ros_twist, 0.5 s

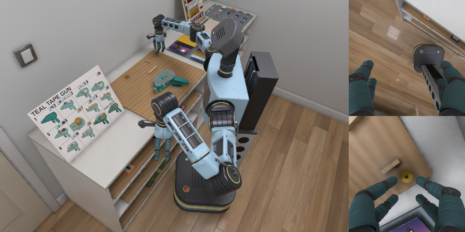R 404 -673 41, -1 0 -100, 44 -90 0, 31, tips 19 -24 131, 19 24 131, -19 24 131, -19 -24 131. L 302 329 275, 0 0 -100, 0 -100 0, 112, tips 19 66 131, 19 -66 131, -19 -66 131, -19 66 131. Base. Camera 278 882 1064, -1 -66 -75, -100 -5 6

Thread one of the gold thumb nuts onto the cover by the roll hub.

right_twist: {linear: {x: 0.000, y: 0.000, z: -0.018}, angular: {x: 0.01, y: -0.01, z: 0.00}}
right_gripper: {position: 0.031}
right_thumb: {thumb_x: 0.000, thumb_y: 0.000, thumb_z: 0.000}
right_index: {index_x: 0.000, index_y: 0.000, index_z: 0.000}
right_middle: {middle_x: 0.000, middle_y: 0.000, middle_z: 0.000}
right_ring: {ring_x: 0.000, ring_y: 0.000, ring_z: 0.000}
left_twist: {linear: {x: 0.000, y: 0.000, z: 0.000}, angular: {x: 0.00, y: 0.00, z: 0.00}}
left_gripper: {position: 0.112}
left_thumb: {thumb_x: 0.000, thumb_y: 0.000, thumb_z: 0.000}
left_index: {index_x: 0.000, index_y: 0.000, index_z: 0.000}
left_middle: {middle_x: 0.000, middle_y: 0.000, middle_z: 0.000}
left_ring: {ring_x: 0.000, ring_y: 0.000, ring_z: 0.000}
cmd_vel: {linear: {x: 0.000, y: 0.000}, angular: {z: 0.000}}
